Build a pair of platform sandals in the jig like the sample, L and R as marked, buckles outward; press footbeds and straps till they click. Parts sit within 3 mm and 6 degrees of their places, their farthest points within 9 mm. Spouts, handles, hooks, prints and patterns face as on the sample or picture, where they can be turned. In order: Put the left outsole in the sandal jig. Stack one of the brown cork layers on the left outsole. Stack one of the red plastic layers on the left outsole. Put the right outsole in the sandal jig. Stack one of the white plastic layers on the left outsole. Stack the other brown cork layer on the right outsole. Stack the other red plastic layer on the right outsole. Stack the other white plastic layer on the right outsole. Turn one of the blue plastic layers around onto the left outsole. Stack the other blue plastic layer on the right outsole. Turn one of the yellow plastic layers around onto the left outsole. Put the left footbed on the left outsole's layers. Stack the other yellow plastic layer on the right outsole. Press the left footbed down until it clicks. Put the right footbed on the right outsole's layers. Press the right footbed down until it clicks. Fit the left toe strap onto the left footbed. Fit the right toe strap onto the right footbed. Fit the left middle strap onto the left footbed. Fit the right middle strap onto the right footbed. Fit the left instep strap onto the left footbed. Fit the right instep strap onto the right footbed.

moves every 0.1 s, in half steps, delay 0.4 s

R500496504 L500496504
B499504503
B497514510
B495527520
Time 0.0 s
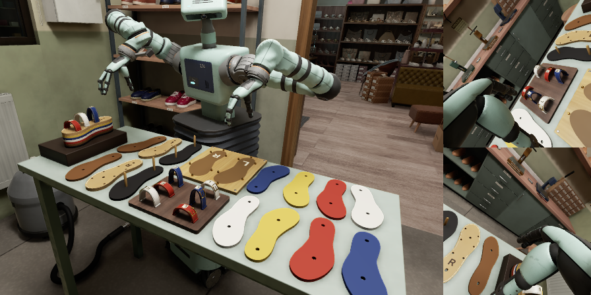C524 R412552488500600500428500430080t513490603i518589604m503590605e390496568 L515560443500600500572500570081t513510603i518411604m503411605e592543490

B492539530
B490548537
B488555541
B487558544
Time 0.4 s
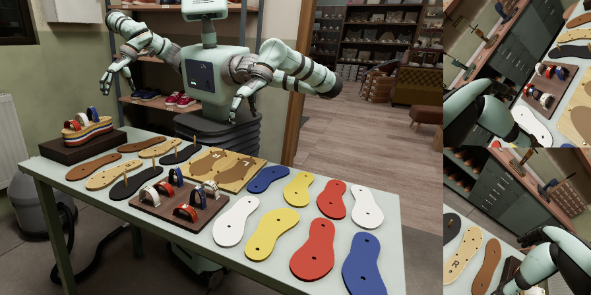C524 R422552481501600500431500427080t513490603i518589604m503590605e396496561 L526559440501600500569499573081t513510603i518411604m503411605e600543490

B487558545
B488554542
R494498505 B490548536
B492538529
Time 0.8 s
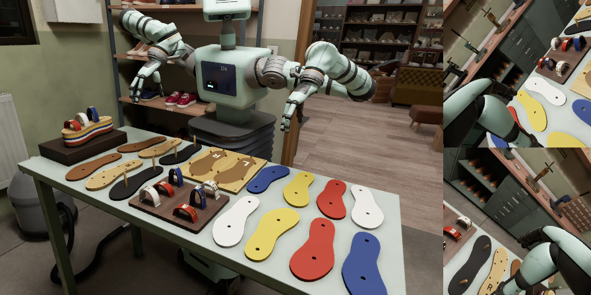C524 R454552460500600500440500420080t513490603i518589604m503590605e419496536 L563560431500600501560500580081t513510603i518411604m503411605e631543491

B495527521
B498514511
hold
hold
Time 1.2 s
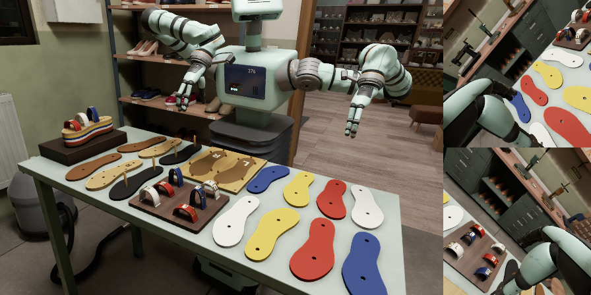C524 R487552444500600500449500414080t513490603i518589604m503590605e443496516 L598560428499600501551500586081t513510603i518411604m503411605e659543495

hold
hold
hold
hold
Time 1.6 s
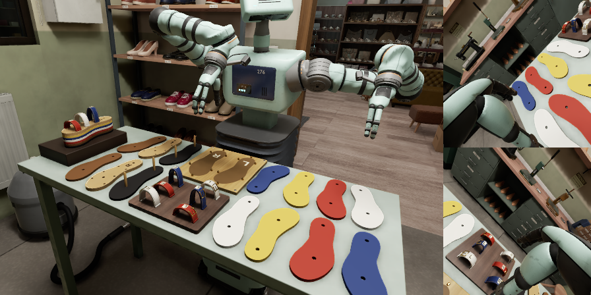C524 R490552443500600500451500413080t513490603i518589604m503590605e446496513 L602559429500600500549499587081t513510603i518411604m503411605e663542496

hold
hold
hold
hold
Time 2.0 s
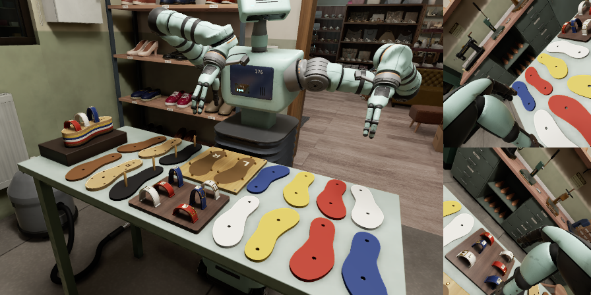C524 R492552442500600500451500413080t513490603i518589604m503590605e447496512 L604560428500600501549500587081t513510603i518411604m503411605e663543497

E490499
E465495
E432490
E403486
